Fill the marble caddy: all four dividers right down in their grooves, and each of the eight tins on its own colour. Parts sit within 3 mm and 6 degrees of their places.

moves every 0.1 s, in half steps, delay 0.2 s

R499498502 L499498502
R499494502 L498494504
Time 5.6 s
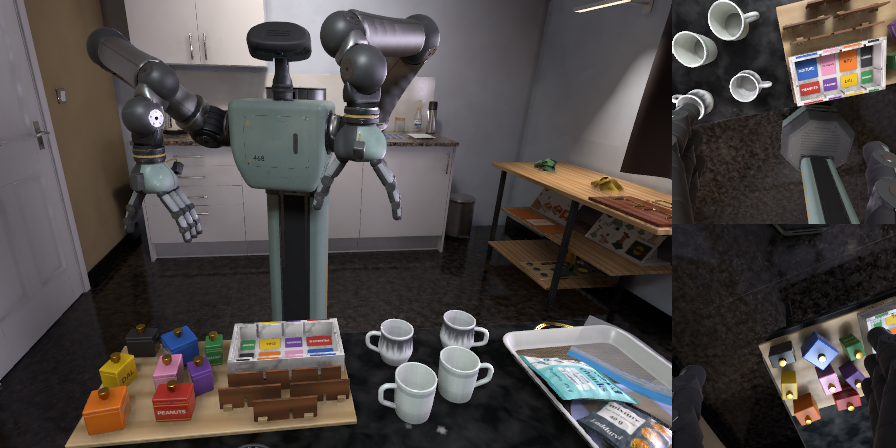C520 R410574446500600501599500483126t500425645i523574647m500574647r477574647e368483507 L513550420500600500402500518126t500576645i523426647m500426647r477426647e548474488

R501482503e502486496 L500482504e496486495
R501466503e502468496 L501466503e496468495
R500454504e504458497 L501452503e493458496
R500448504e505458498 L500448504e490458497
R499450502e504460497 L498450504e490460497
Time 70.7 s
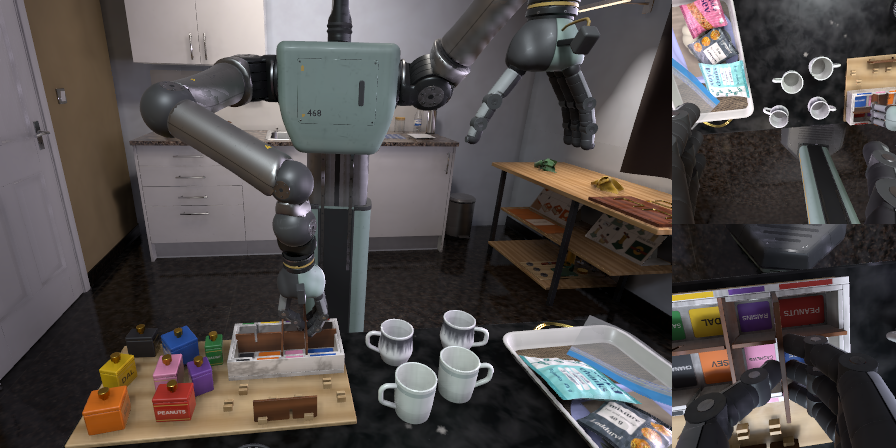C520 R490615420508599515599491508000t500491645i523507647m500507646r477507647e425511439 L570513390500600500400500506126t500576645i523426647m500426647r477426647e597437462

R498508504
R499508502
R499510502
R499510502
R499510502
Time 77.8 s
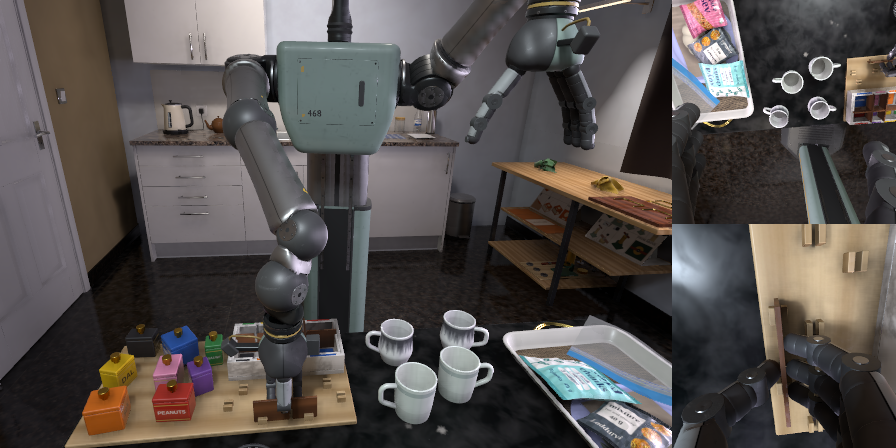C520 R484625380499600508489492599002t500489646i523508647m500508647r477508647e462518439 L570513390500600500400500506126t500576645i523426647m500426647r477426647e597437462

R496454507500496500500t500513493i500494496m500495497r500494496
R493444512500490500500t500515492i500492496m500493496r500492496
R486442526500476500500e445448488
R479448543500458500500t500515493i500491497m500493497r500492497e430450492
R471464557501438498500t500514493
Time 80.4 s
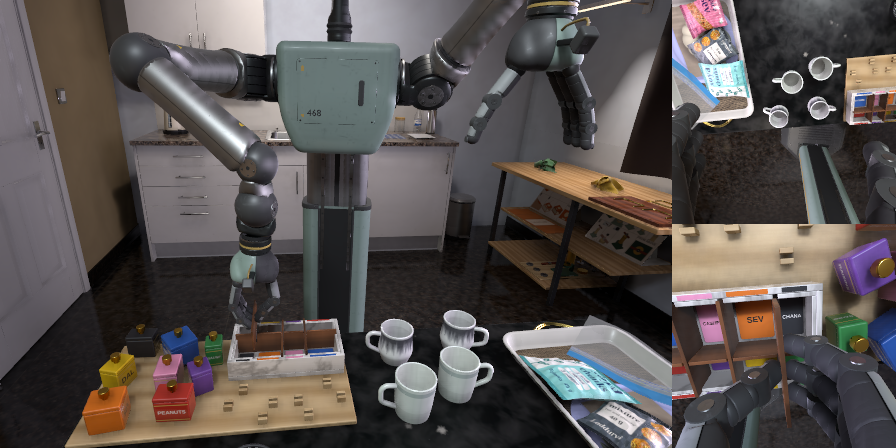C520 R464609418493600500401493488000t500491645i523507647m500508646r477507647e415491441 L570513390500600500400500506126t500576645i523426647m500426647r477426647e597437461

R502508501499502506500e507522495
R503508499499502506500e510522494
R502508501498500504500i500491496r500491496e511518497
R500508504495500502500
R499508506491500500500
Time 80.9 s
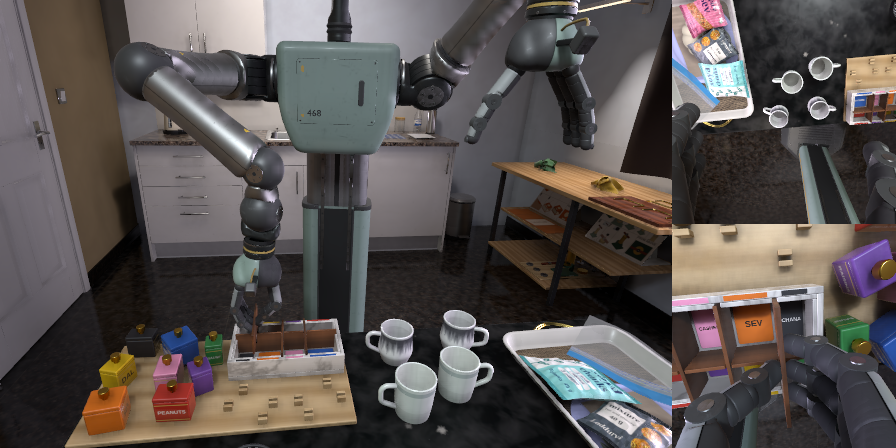C520 R464612418489599499401489489000t500491645i523507647m500508646r477507647e416496440 L570513390500600500400500506126t500576645i523426647m500426647r477426647e597437461

R498506508489500499500
R498504508492500498500
R498504508496500500500
R497504505500500500500
R499504502504500500500
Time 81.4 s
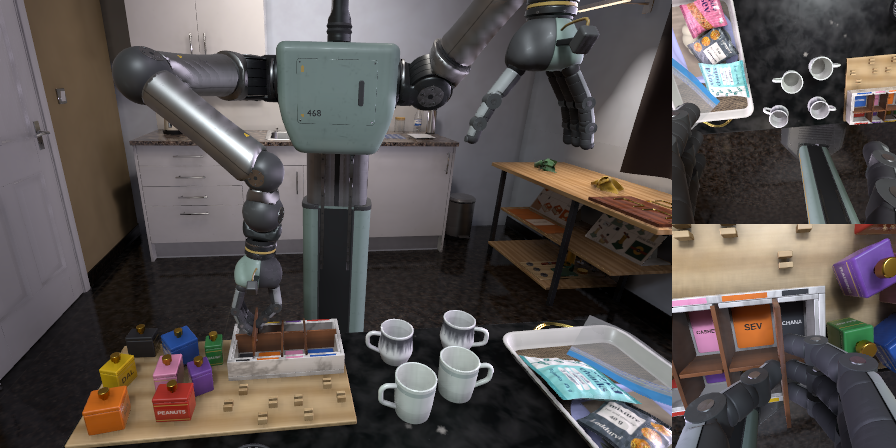C520 R464614419490599492401489490000t500491645i523507647m500507646r477507647e415497441 L570513390500600500400500506126t500576645i523426647m500426647r477426647e597437462

R501506498507500499500
R502508496509500500500
R500508496508500502500
R500508500
R499510502
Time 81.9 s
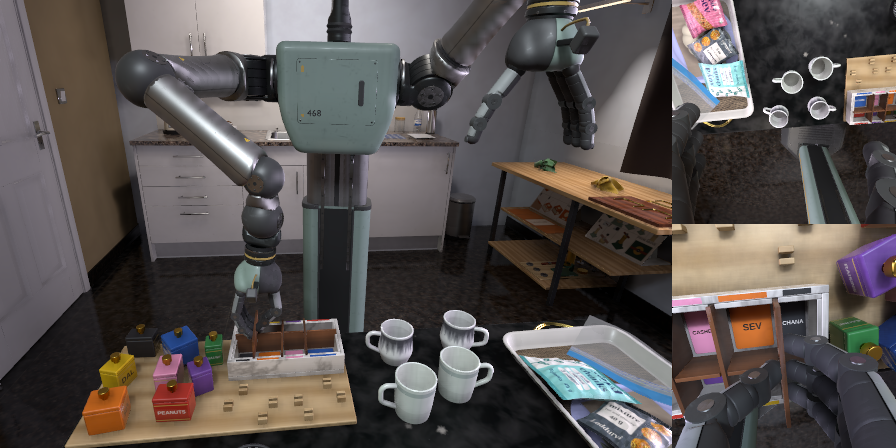C520 R464616418489599499401489489000t500491645i523507647m500507646r477507647e417499440 L570513390500600500400500506126t500576645i523426647m500426647r477426647e597437461

R499510502
R499508502
R499508502
R499510502
R499510502
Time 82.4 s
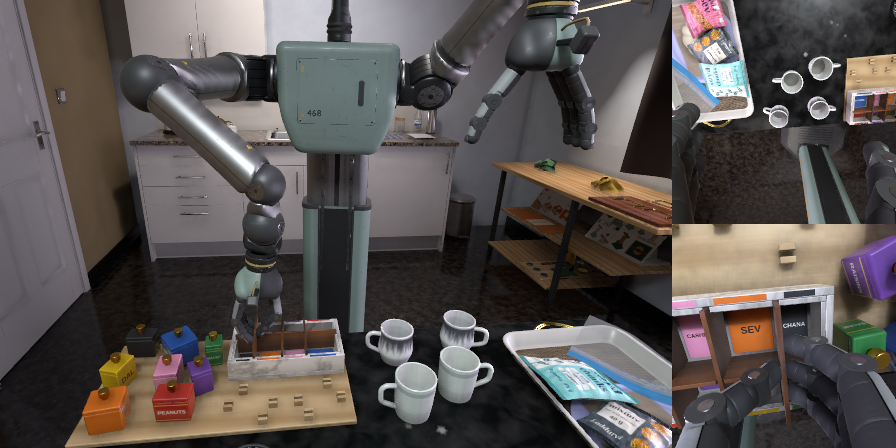C520 R464619418489599499401489489000t500491645i523507647m500507646r477507647e418501440 L570513390500600500400500506126t500576645i523426647m500426647r477426647e597437461

R499508502
R499508502
R499510502
R499510502
R499506502
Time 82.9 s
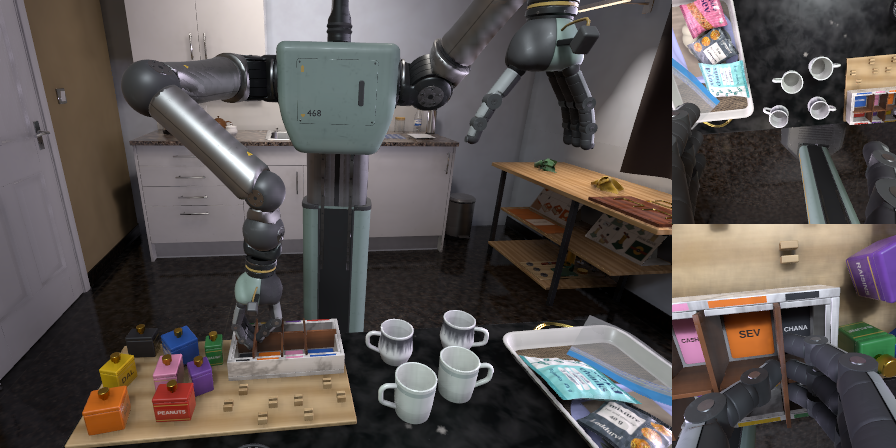C520 R464622418489599499401489489000t500491645i523507647m500507646r477507647e419503440 L570513390500600500400500506126t500576645i523426647m500426647r477426647e597437461

R499502502
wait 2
Rt500508497i500494498m500496499r500495498
R499498502t500501500i500499500m500499500r500499500
Rt500499500i500501500m500501500r500501500
hold
R501498503t500499499i500501499m500501499r500501499
R501494503i500501500m500501500r500501500
R499484502t500496500i500504500m500504500r500504500
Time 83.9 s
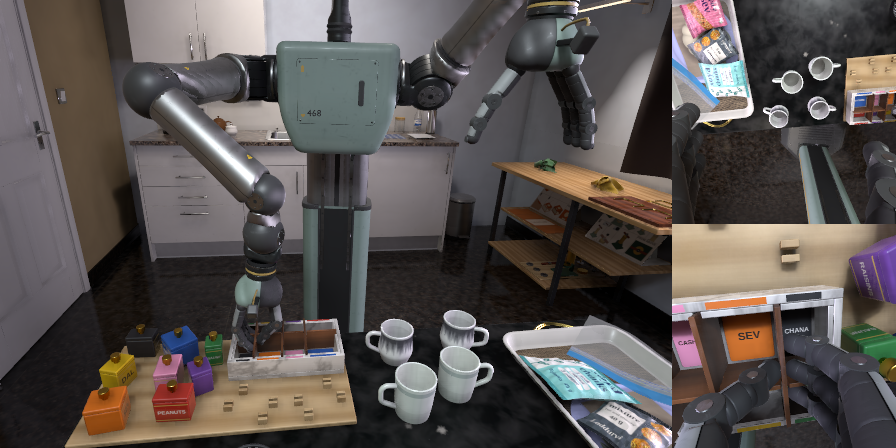C520 R464623418489599499401489489002t500489645i523508647m500509647r477509647e419503440 L570513390500600500400500506126t500576645i523426647m500426647r477426647e597437461

R499476502t500493500i500507500m500506500r500506500
R499466502t500494500
R499458502t500497500i500504500
R499460502r500502500
R499468502
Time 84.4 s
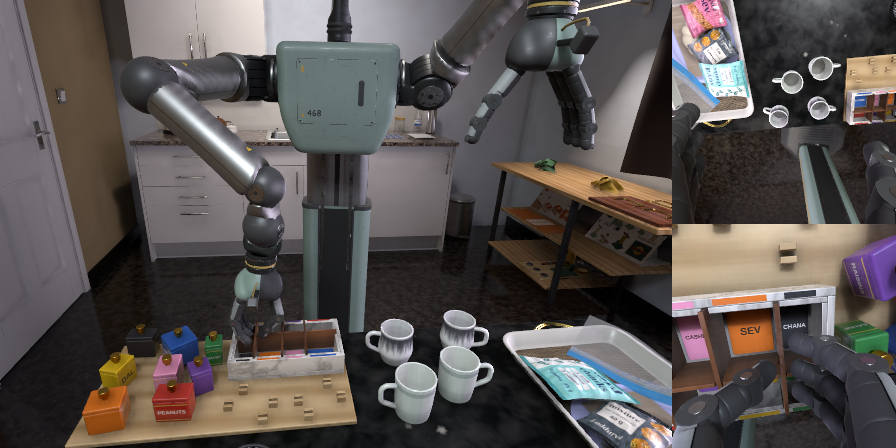C520 R464617418489599499401489489013t500483645i523515647m500514646r477514647e417499440 L570513390500600500400500506126t500576645i523426647m500426647r477426647e597437461

R501482503
hold
R499498502
hold
Ri500501500m500501500r500501500
Rt500492503i500513503m500509503r500512503
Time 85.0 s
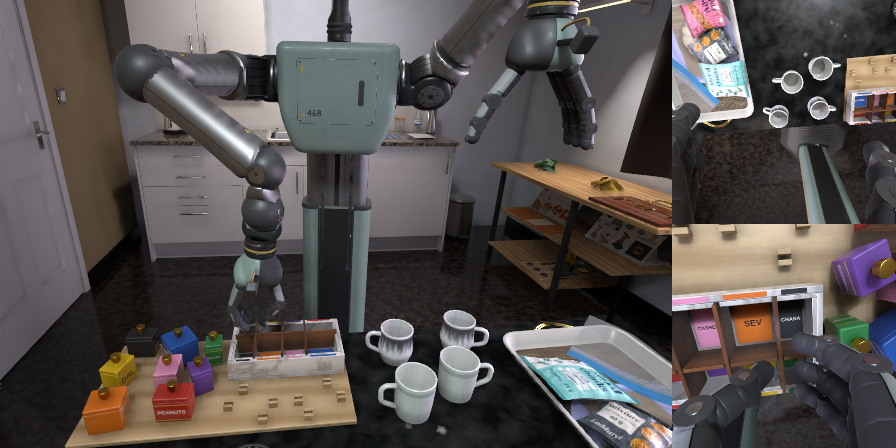C520 R464611418489599499401489489015t500483645i523515647m500515646r477515647e416496440 L570513390500600500400500506126t500576645i523426647m500426647r477426647e597437461

Rt500473506i500536505m500527506r500539505
Rt500456504i500563496m500546503r500566495
Rt500450498i500568484m500549497r500571482
Rt500462495i500549482m500535495r500550479
Rm500518495
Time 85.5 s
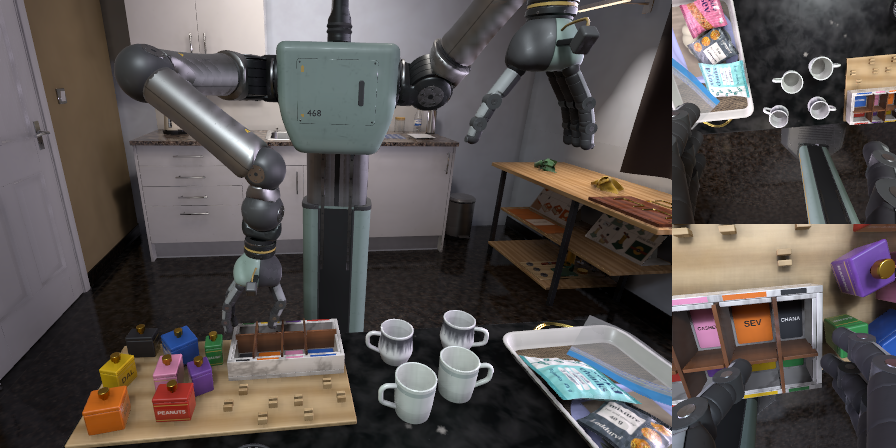C520 R464611418489599499401489489091t500448651i523572647m500556651r477575647e416496440 L570513390500600500400500506126t500576645i523426647m500426647r477426647e597437461

Rt500488496i500513491r500511491
Ri500508493r500506495
Rt500499499m500499500
R497498501t500504499m500495500
R496496498t500508499m500492500
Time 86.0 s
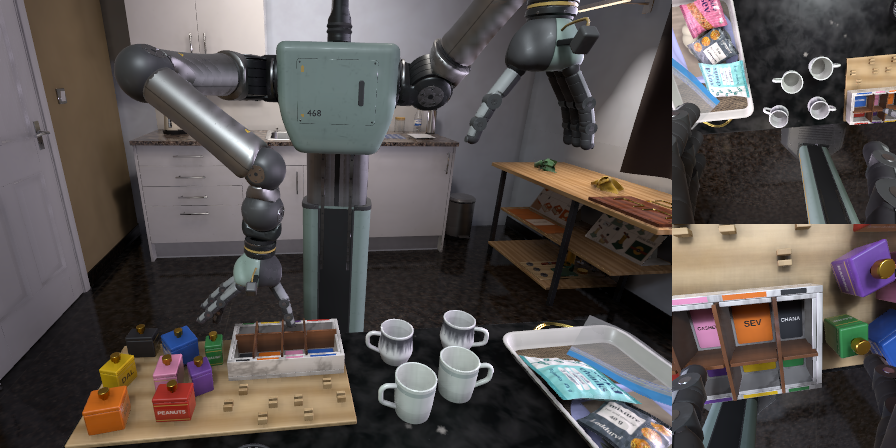C520 R464611418489599499401489489126t500425645i523601631m500573647r477602629e416496440 L570513390500600500400500506126t500576645i523426647m500426647r477426647e597437461

R495494497t500510500m500490500
R492494493t500510500m500490500
R490494490t500509500m500489500
R488496489501502498500t500507500m500489500
R487498486t500506500m500489500
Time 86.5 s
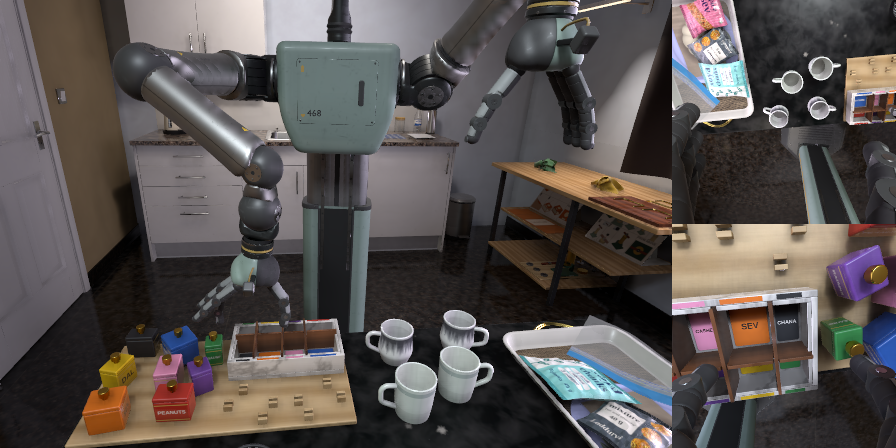C520 R462610416489599499401489489103t500438646i523602629m500559647r477603629e415495441 L570513390500600500400500506126t500576645i523426647m500426647r477426647e597437461

R483498484t500506500m500489500
R483498482t500507499m500489499
R482498479t500508499m500489500
R480498478t500508499m500489500
R478498477t500508500m500488500
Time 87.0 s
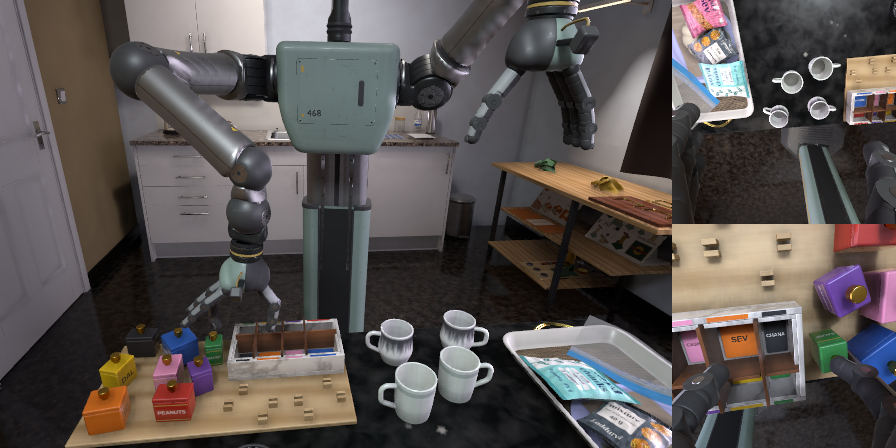C520 R458610411490599500401490490078t500447645i523602629m500542646r477603629e414495441 L570513390500600500400500506126t500576645i523426647m500426647r477426647e597437461

R478498477499500497500t500509500m500488500
R478498477t500509500m500488500
R475498475t500509500m500488500
R475498475500502500500t500509500m500495500
R476500473t500511500m500495500
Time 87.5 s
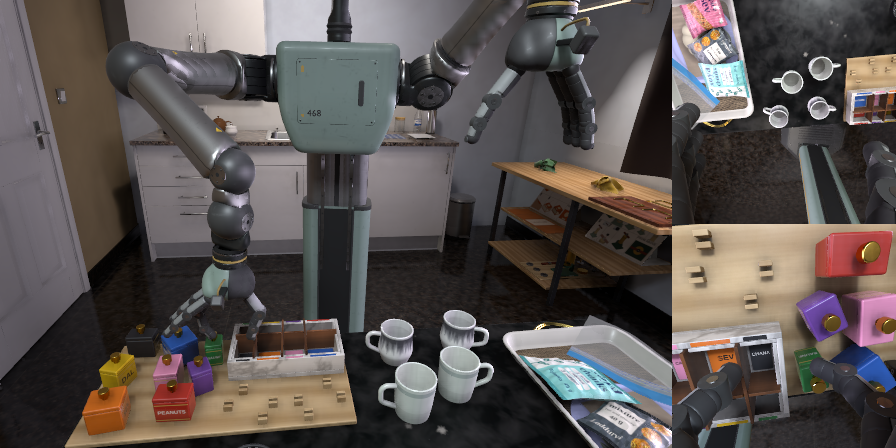C520 R452610404491600499401491490049t500458645i523602629m500525647r477603629e412495442 L570513390500600500400500506126t500576645i523426647m500426647r477426647e597437462

R478500474t500512500
R476498473t500512500
R476498473499500497500t500506500
R478498474t500504499i500499501m500492498r500498502
R477498476t500502500i500501500m500499500r500500501
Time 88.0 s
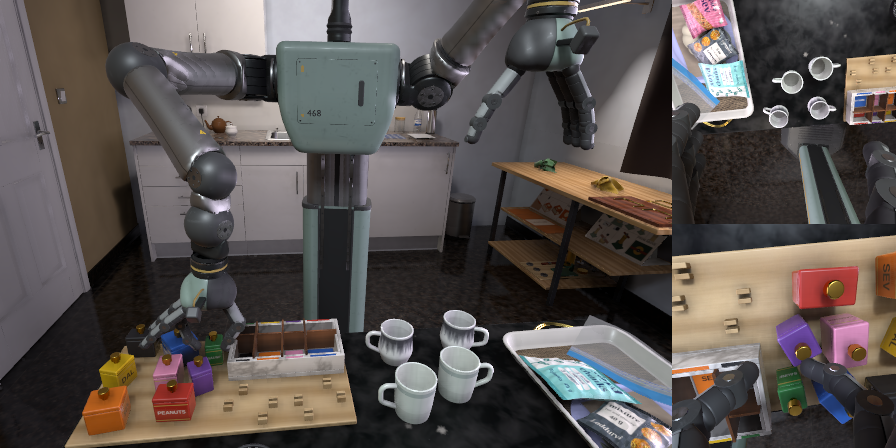C520 R446610396492600500401492491031t500472645i523602629m500521647r477603629e412495442 L570513390500600500400500506126t500576645i523426647m500426647r477426647e597437462

R478498477t500505500m500501500
R480498478500502500500t500505499i500499501m500497499r500499500
R481498481t500509498i500496504m500489496r500497503
R481498481t500502500i500501499m500502500r500502498
R483500482
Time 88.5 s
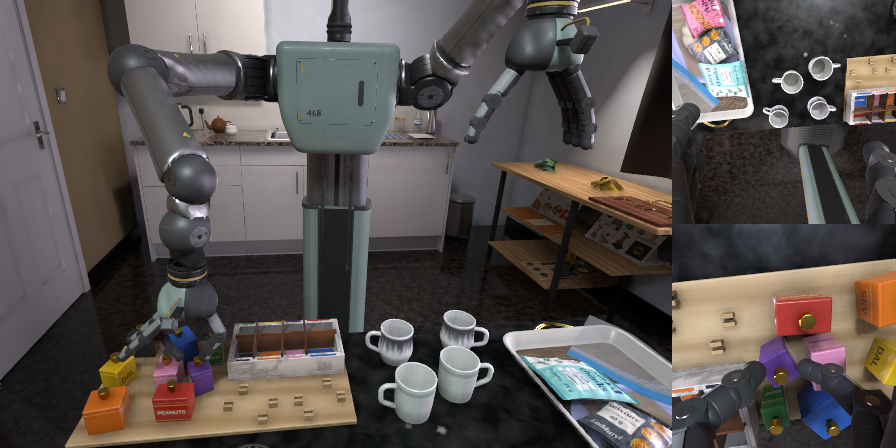C520 R440610389492600500401492492019t500478644i523601631m500515645r477599632e413496442 L570513390500600500400500506126t500576645i523426647m500426647r477426647e597437462

R484498483r500503497
R487498486499500497500i500501499m500504501
R488498489
R487498491
R490498493
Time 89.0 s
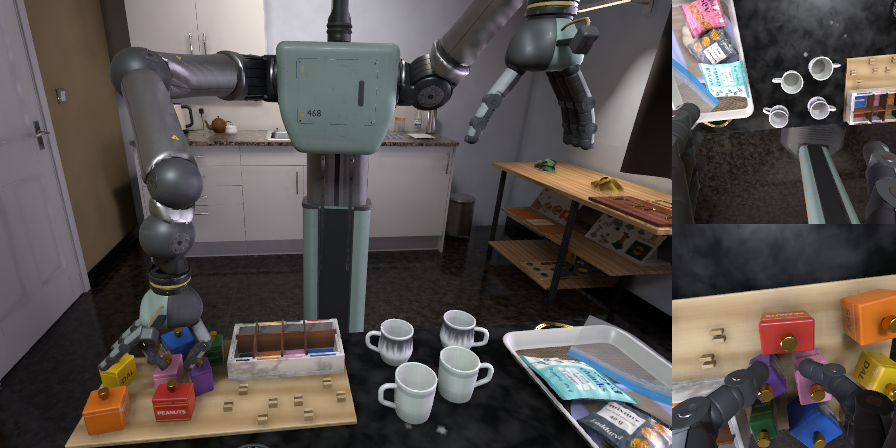C520 R436610384494600500401494492024t500479645i523602629m500520646r477602629e414497441 L570513390500600500400500506126t500576645i523426647m500426647r477426647e597437462

R496500495
R496500498
hold
hold
hold
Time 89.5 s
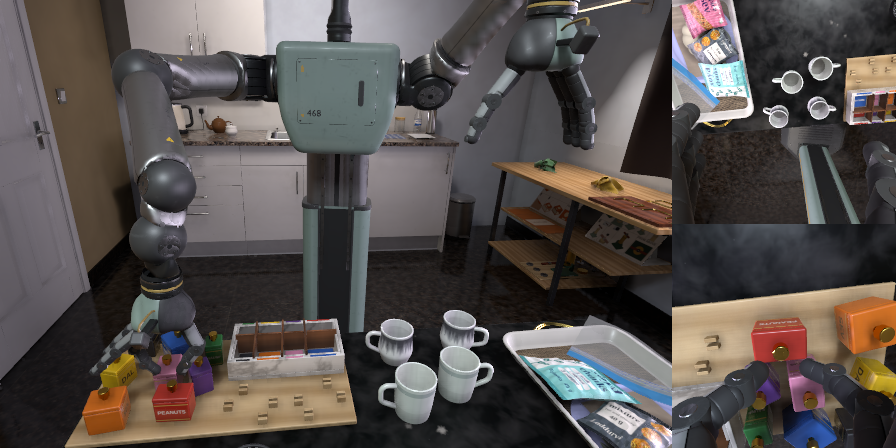C520 R435611382494600500401494492024t500478645i523602629m500520646r477603629e415498441 L570513390500600500400500506126t500576645i523426647m500426647r477426647e597437462

R501504503
R501510503
R503516504
R503522504499502502500t500501500m500499500
R503524504t500502500m500498500
R501524503t500505499i500497502m500492498r500497503
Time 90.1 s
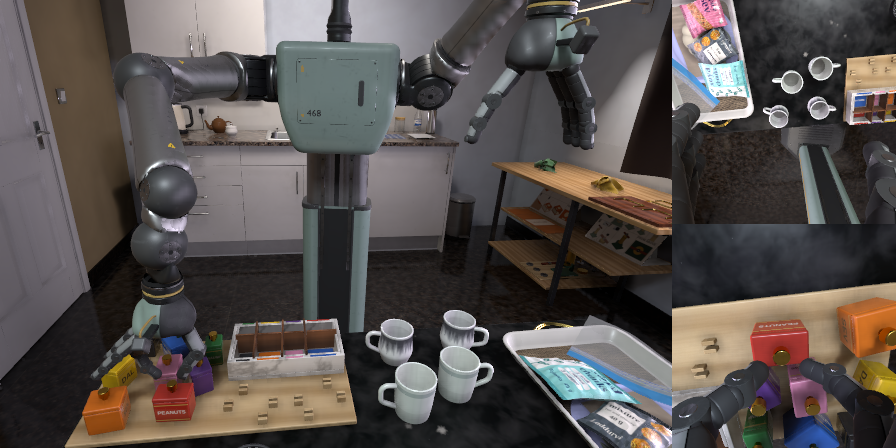C520 R435614382493600500401493492024t500479645i523602629m500520646r477603629e416500441 L570513390500600500400500506126t500576645i523426647m500426647r477426647e597437462

R499518502t500501500i500500499m500499500r500501500
R498512504t500503499i500499500m500496499r500499501e504524502
R499504502t500500501i500502498m500501501r500501499
Rt500504500m500497501
R501498503
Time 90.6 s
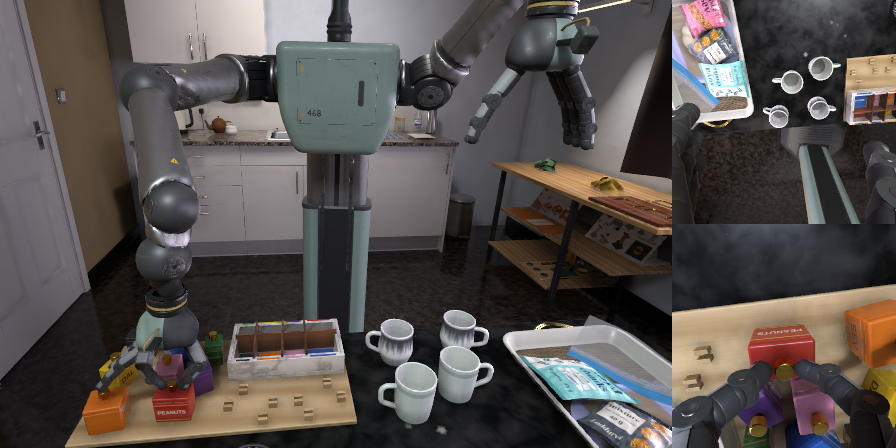C520 R435619382493600500401493493017t500482644i523601630m500516646r477601631e417505441 L570513390500600500400500506126t500576645i523426647m500426647r477426647e597437462

Rt500502500i500501500m500499500
Rt500503499i500500501m500494498r500501499
Rt500507497i500496503m500487494r500498502
Rt500511496i500494505m500483493r500494505
R499496502i500494505r500492506
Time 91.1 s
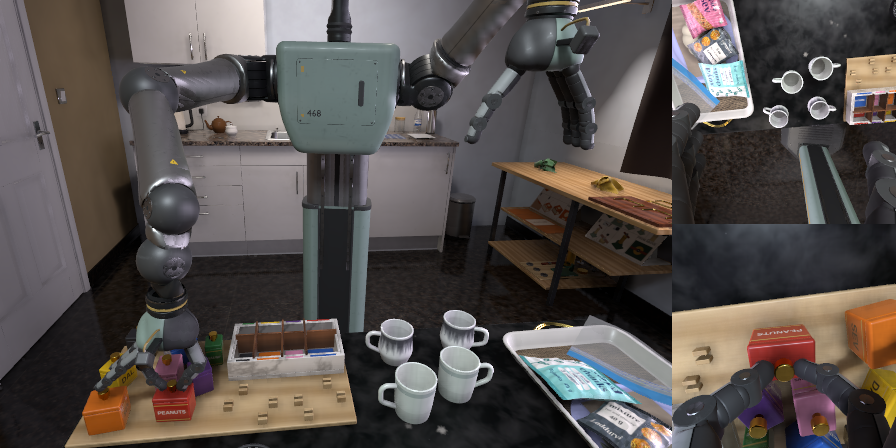C520 R435619382493600499401493493013t500484645i523602630m500514646r477600631e417505441 L570513390500600500400500506126t500576645i523426647m500426647r477426647e597437462

R501484503t500511496i500494505r500492506
R501468503i500494505r500493505
R500450504t500507497i500493505m500490496r500493504
R502438505t500506498i500493504m500491497r500494504
R510432510t500507497i500493504m500489496r500495503
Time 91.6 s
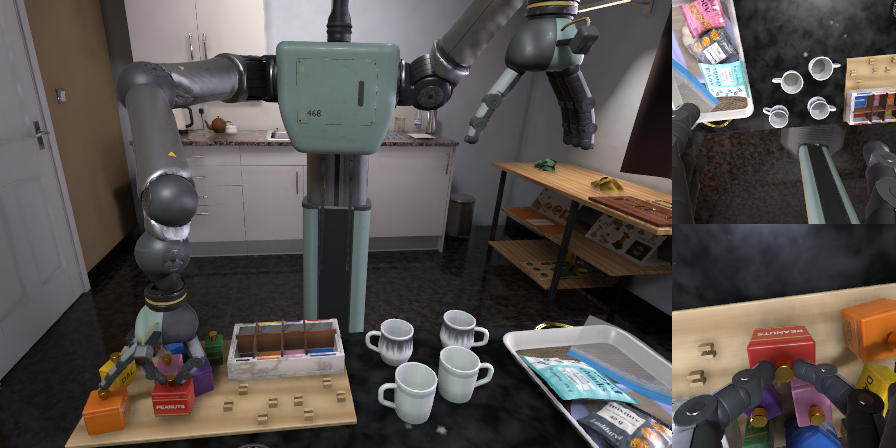C520 R435613382493600499401493493012t500484644i523593637m500514646r477590639e414501441 L570513390500600500400500506126t500576645i523426647m500426647r477426647e597437462

R524436520t500508497i500493504m500487495r500495503
R543454534t500510496i500493504m500485494r500497501
R562472549500498500500t500511496i500493504m500484493r500498501
R578486562r500498501
R590494569i500497501m500484493r500497502
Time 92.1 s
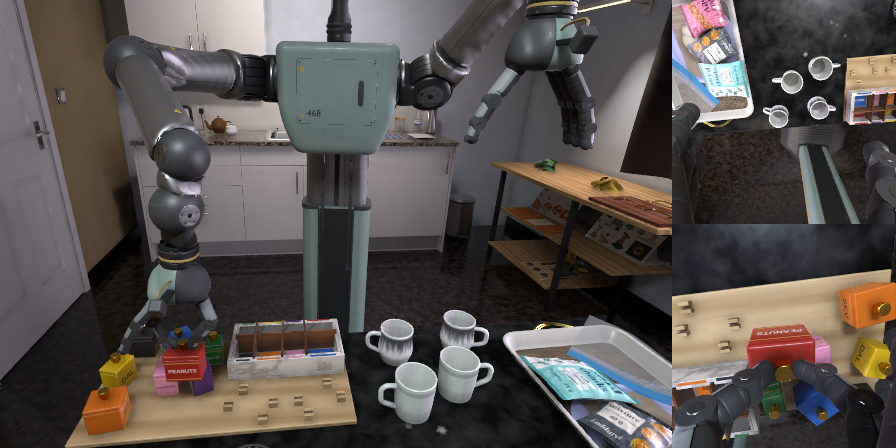C520 R444600389493600499401493492011t500484644i523582643m500514646r477583643e411492443 L570513390500600500400500506126t500576645i523426647m500426647r477426647e597437462

R600498576500498500500r500497501
R606500582
R606500582i500499501
R604498581499498497500r500498501
R599498578e557506483
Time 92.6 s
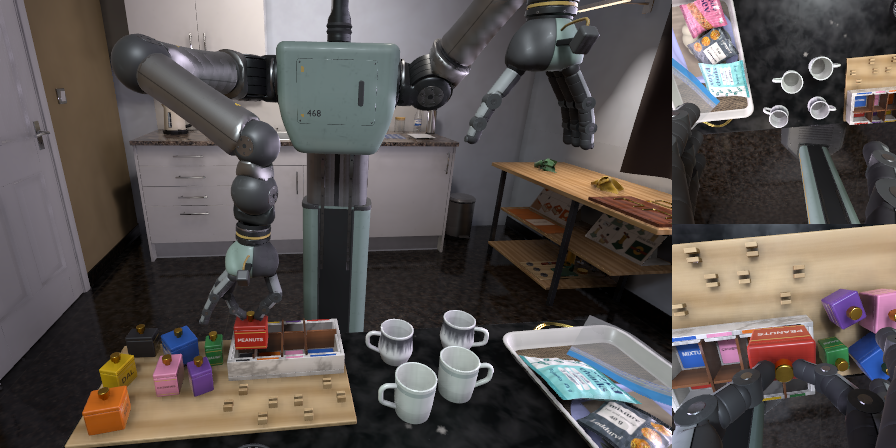C520 R471599410492600498401492491011t500485644i523579645m500514646r477580644e418492440 L570513390500600500400500506126t500576645i523426647m500426647r477426647e597437462

R589500571
R576506561
R563512552
R541514533
R524512520
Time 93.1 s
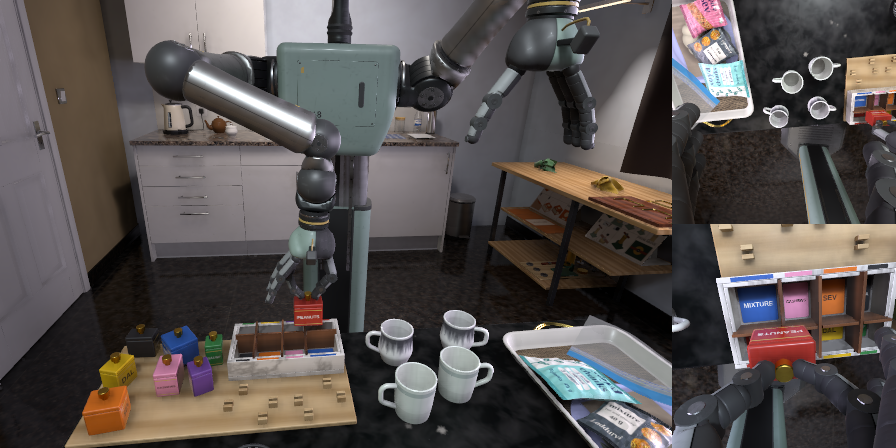C520 R494601428493600498401493490011t500485644i523578646m500514646r477578645e434495436 L570513390500600500400500506126t500576645i523426647m500426647r477426647e597437462

R507506508
R500500504
R498498504500498500500
hold
hold
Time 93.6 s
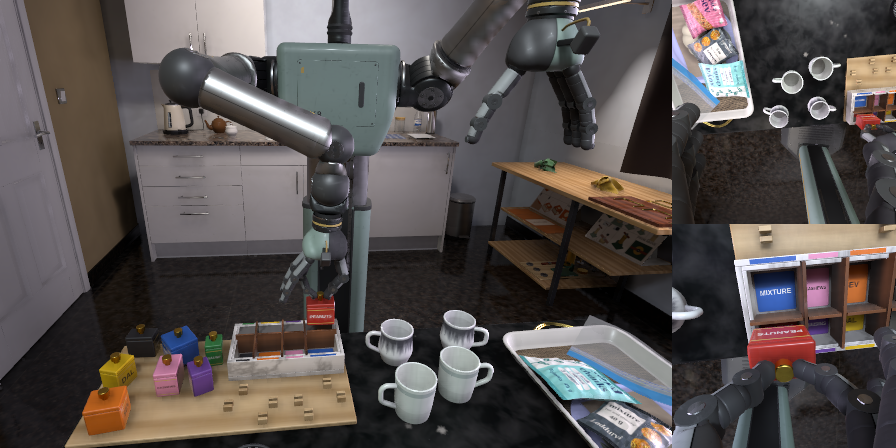C520 R497603430493600498401493490011t500485644i523578646m500514646r477578645e437497435 L570513390500600500400500506126t500576645i523426647m500426647r477426647e597437462

hold
R497502501501500498500
R497506501503498499500
R496506503
R498506504
R498508504
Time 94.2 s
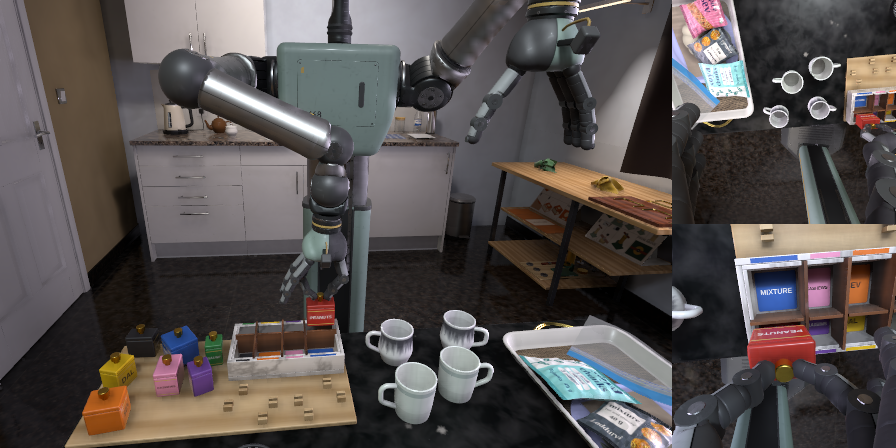C520 R497604430493600499401493488011t500485644i523578646m500514646r477578645e437498435 L570513390500600500400500506126t500576645i523426647m500426647r477426647e597437462

R498508504
R497508501
R496508498
R496508498
R497508501
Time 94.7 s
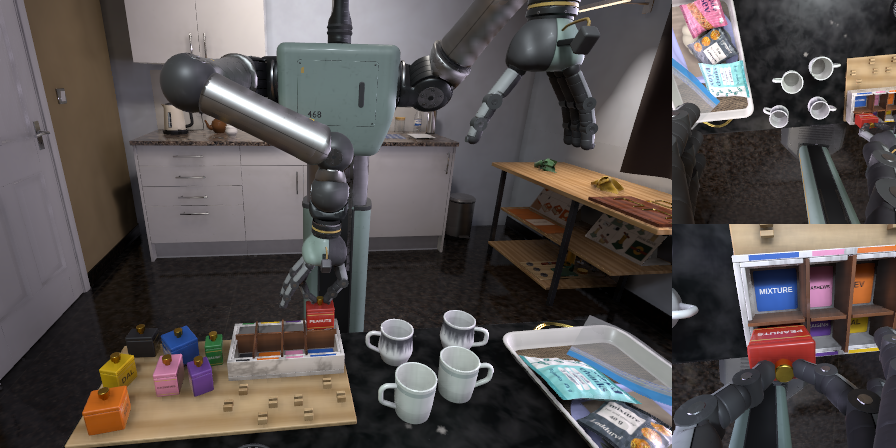C520 R497606430493600500401493488011t500485644i523578646m500514646r477578645e437500435 L570513390500600500400500506126t500576645i523426647m500426647r477426647e597437462

R498508504
R500510504
R500510504
R499510502
R497508501
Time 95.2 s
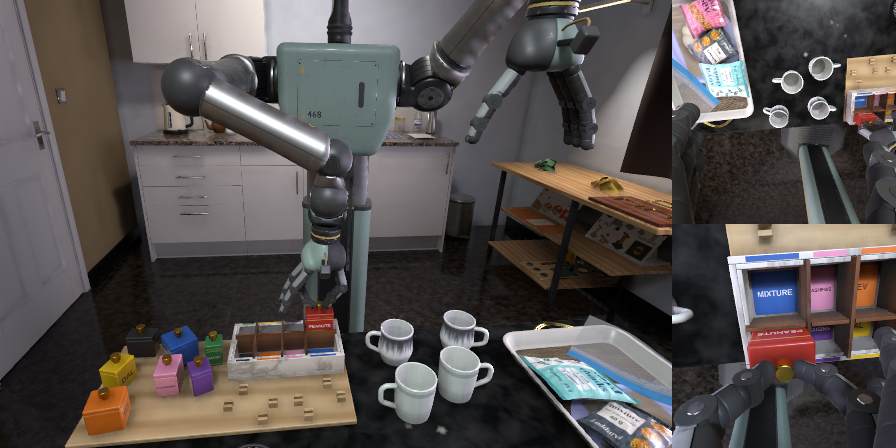C520 R497609430493600500401493488011t500485644i523578646m500514646r477578645e438502435 L570513390500600500400500506126t500576645i523426647m500426647r477426647e597437462

R497508501
R499510502
R498510504
R498508504
R499508502
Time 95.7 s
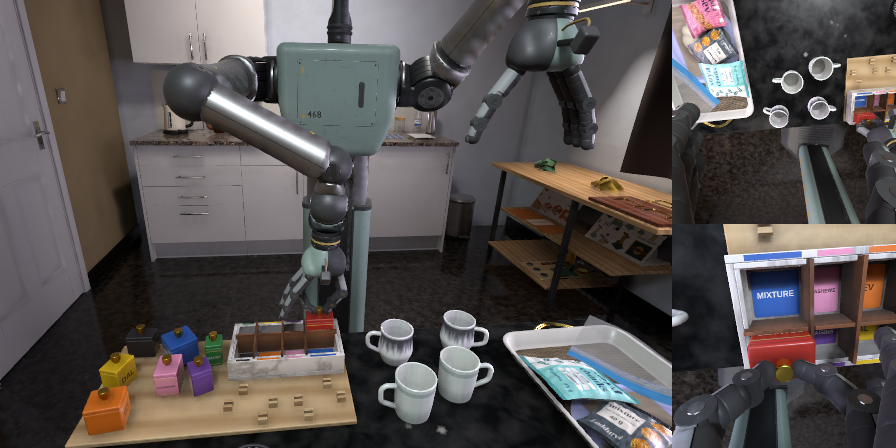C520 R497612430493600500401493488011t500485644i523578646m500514646r477578645e438504436 L570513390500600500400500506126t500576645i523426647m500426647r477426647e597437462

R499510502
R499510502
R497508501
R496508503
R498506504
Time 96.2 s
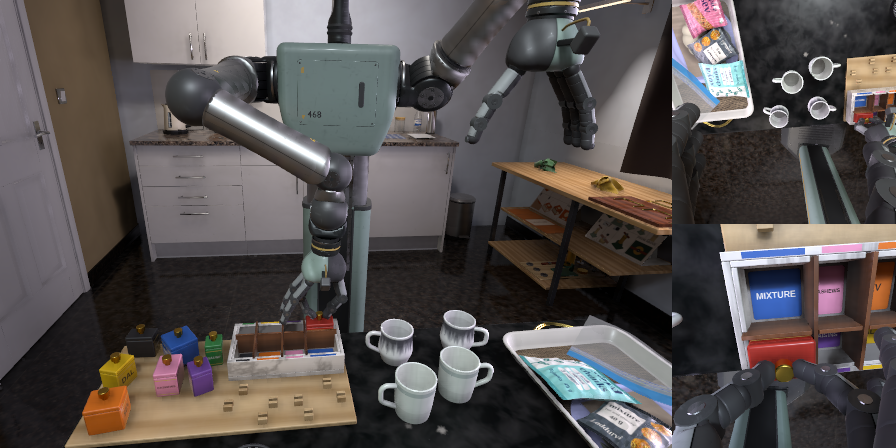C520 R497615430493600500401493488011t500485644i523578646m500514646r477578645e439506436 L570513390500600500400500506126t500576645i523426647m500426647r477426647e597437462

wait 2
Rt500510496i500501499m500485494
Rt500504499m500493498
Rt500499500i500500501m500500501
Ri500500501m500501500
R499496502t500499500
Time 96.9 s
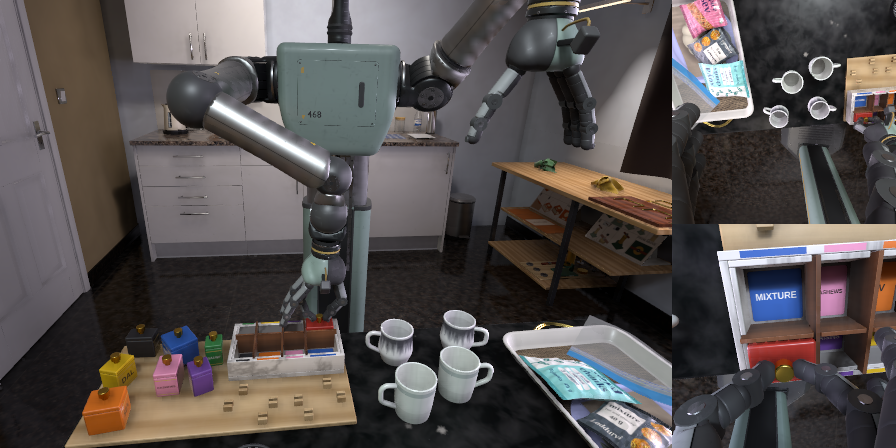C520 R497617430493600499401493488013t500484645i523579645m500514647r477578645e439506436 L570513390500600500400500506126t500576645i523426647m500426647r477426647e597437462

R499492502i500500499m500501499
R498484504t500498499i500501499m500502499
R496476503t500496499i500500499m500504499
R490472497t500496500i500501499m500503500r500502499
R480472494i500512493m500503501r500513493
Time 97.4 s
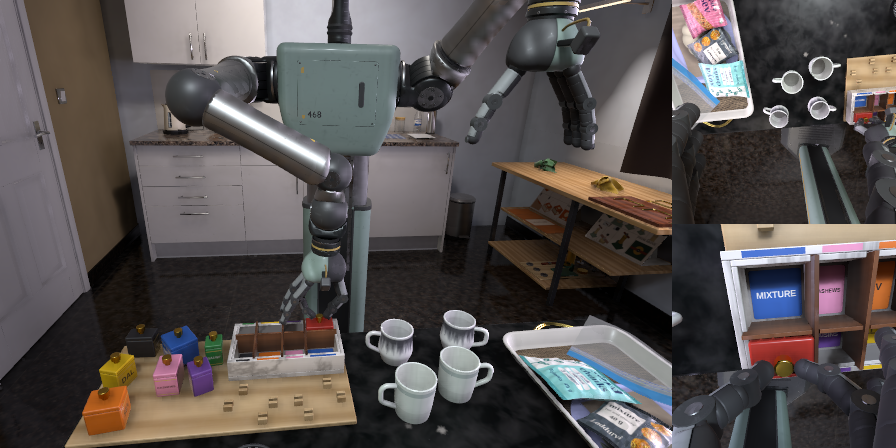C520 R497614430493600500401493488018t500482644i523579645m500517646r477578645e438504436 L570513390500600500400500506126t500576645i523426647m500426647r477426647e597437462

R460482485i500515491r500517490
R438494476500498500500i500515490r500517489
R418500467t500499500i500513491r500512491
R401500460500498500500i500510493r500509493
R390498456500496500500i500507495r500506495
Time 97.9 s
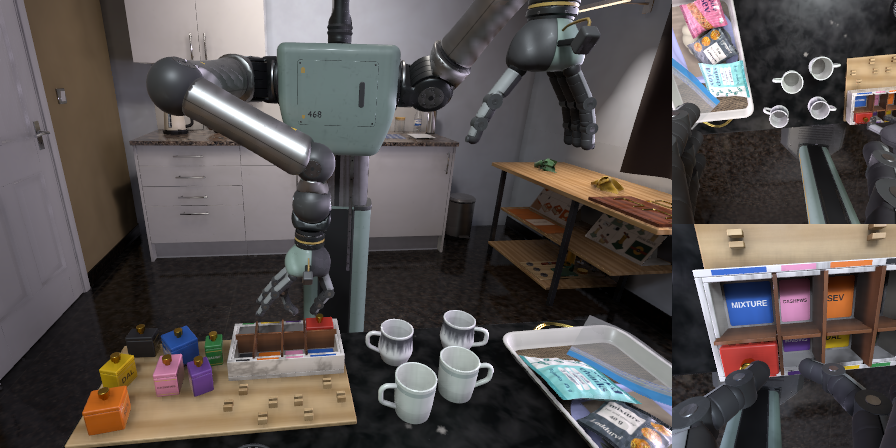C520 R484610424493600499401493487023t500479645i523595635m500520647r477596634e427500437 L570513390499600500400500506126t500576645i523426647m500426647r477426647e597437462

R382498452i500503497r500504497e425480525
R377498450500498500500
R378498448498496499500
R383500451
R390500455500498500500
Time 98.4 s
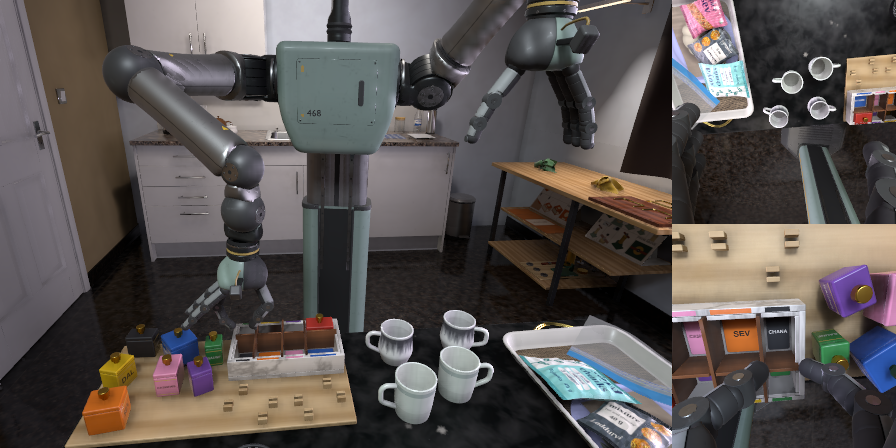C520 R452610410494600499401494484024t500478645i523602629m500520647r477603629e406496445 L570513390500600500400500506126t500576645i523426647m500426647r477426647e597437461

R405498462500498500500
R420498468499498502500
R443498476499498502500
R465498485
R480500494
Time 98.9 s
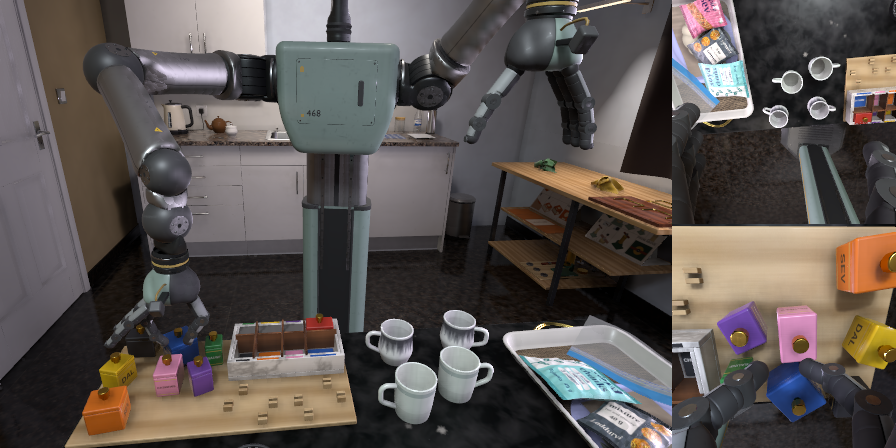C520 R428610399494600499402494482024t500478645i523602629m500520647r477603629e397495450 L570513390500600500400500506126t500576645i523426647m500426647r477426647e597437462

hold
hold
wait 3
R503498504
hold
hold
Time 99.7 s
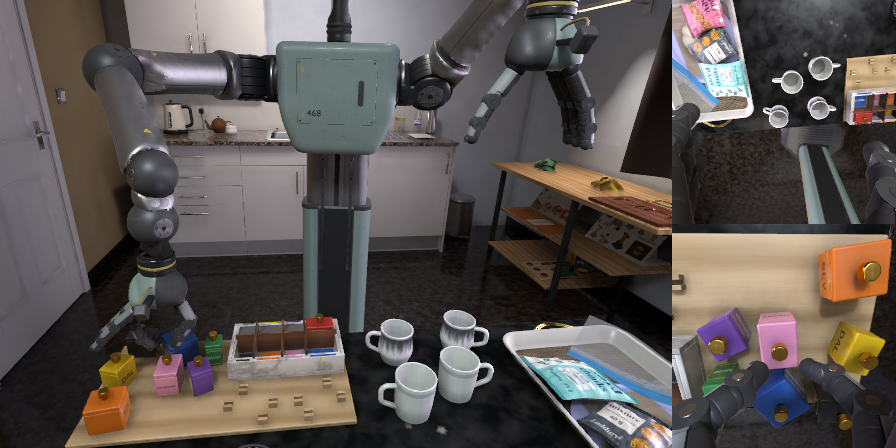C520 R426611398494600499402494482024t500478645i523602629m500520647r477603629e397495451 L570513390500600500400500506126t500576645i523426647m500426647r477426647e597437462

hold
R502502501
R502508501
R502516501
R501522503499502502500t500501500m500499500
R501524503t500502500i500499501m500496499
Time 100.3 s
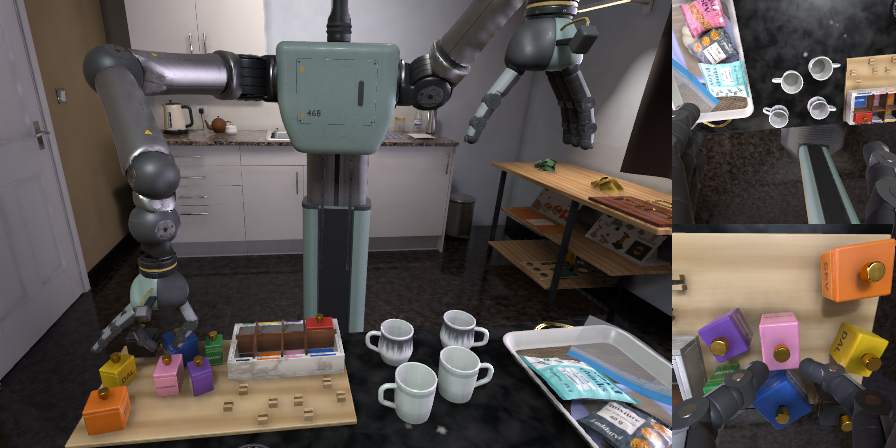C520 R426612398494600499402494482024t500478645i523602629m500520647r477603629e397497450 L570513390500600500400500506126t500576645i523426647m500426647r477426647e597437461

R501522503t500506499i500496503m500490497r500498502
R502518501t500500501i500501500m500499500r500500499
R501512503t500503499i500499501m500495499r500499501
R499504502t500504499i500497503m500495499r500498502
Rt500506498i500494505m500492497r500497502
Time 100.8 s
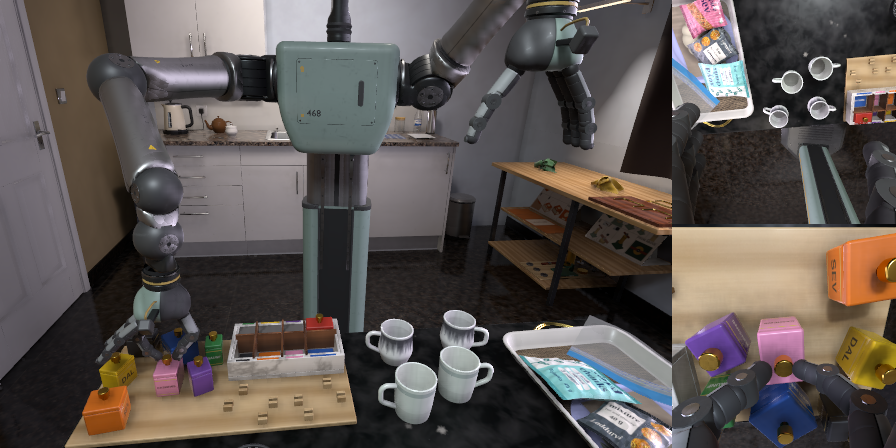C520 R427618398493600499402493483016t500481645i523601630m500515645r477601631e399500449 L570513390500600500400500506126t500576645i523426647m500426647r477426647e597437462

Rt500506498i500494505m500492497r500496503
R501496503t500507498i500494505m500491497r500496503
R501484503t500508497i500493505m500490496r500494505
R502470501t500508497m500488495r500493505
R502452501t500509497i500497502m500487495r500493505
